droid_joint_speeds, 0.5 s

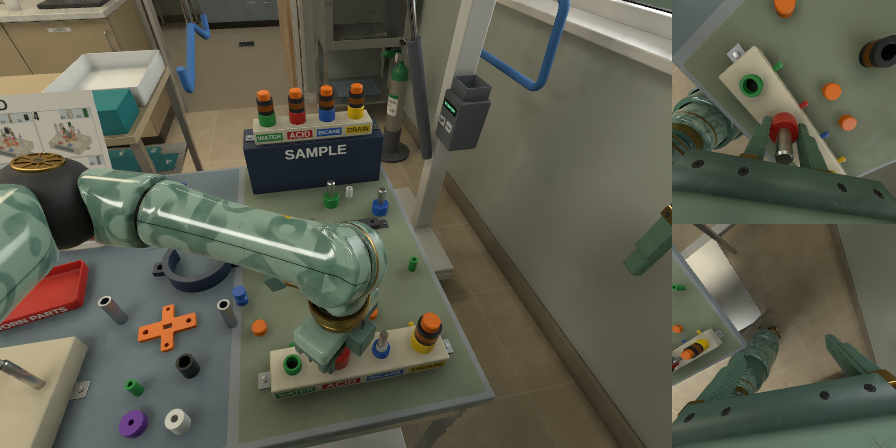R joints 98 74 -75 115 145 -131 90, 406 -369 1079, 0 0 -100, -1 -100 0, 110. L joints 88 17 -99 115 108 -101 7, 351 22 905, 0 1 -100, 83 -55 0, 35. Torso joints 326. Base. Head 5 45. Camera 152 8 1365, 70 6 -71, 9 -100 0

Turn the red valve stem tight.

[0.00, 0.00, 0.00, 0.00, 0.00, 0.00, 0.00, 0.00, -0.16, 0.02, 0.16, 0.00, 0.02, -0.22, -1.92, 0.78, -0.001, 0.000, 0.000, 0.000, 0.00, 0.00]
